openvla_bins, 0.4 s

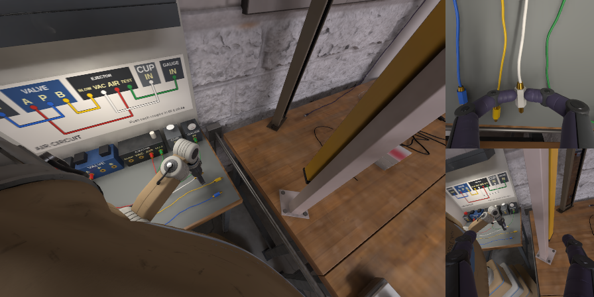R 330 71 106, -49 -31 82, 87 -15 46, 126, tips 0 -74 146, 0 74 147. L -117 134 696, 2 55 84, -62 -65 44, 9, tips 0 14 130, 0 -12 130. Base. Head 27 51. Camera 671, 0 -63 -78

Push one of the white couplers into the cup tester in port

128 128 128 128 128 128 255 128 128 128 128 128 128 113 104 130 150 97 85 0 128 126 127 128 130 127 128 128 128 128 128
